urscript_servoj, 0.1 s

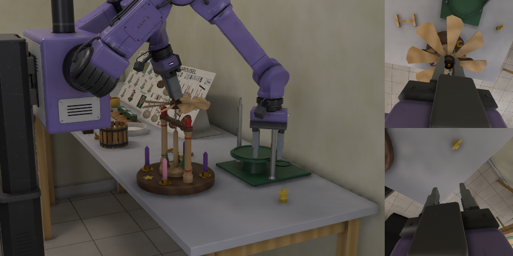R joints 145 16 -7 101 -1 -49 -44, 499 -360 172, 0 0 -100, 79 -62 0, 52. L joints 122 13 81 117 -53 -97 135, 368 -40 286, 34 2 -94, 5 -100 0, 23. Torso joints 755. Base. Camera -245 -1464 591, 41 87 -26, 90 -43 0
servoj([2.5232, 0.2852, -0.1218, 1.7645, -0.0124, -0.8519, -0.7716]) # right
rq_move(115) # right
servoj([2.1266, 0.2322, 1.4214, 2.0459, -0.9179, -1.6886, 2.3491]) # left
rq_move(194) # left
set_torso([0.755])
set_base([0.000, 0.000, 0.0000])

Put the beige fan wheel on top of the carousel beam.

rq_move(164) # right
servoj([2.1254, 0.2318, 1.4201, 2.0471, -0.9206, -1.6871, 2.3501]) # left
rq_move(137) # left
set_base([0.000, 0.000, 0.0004])
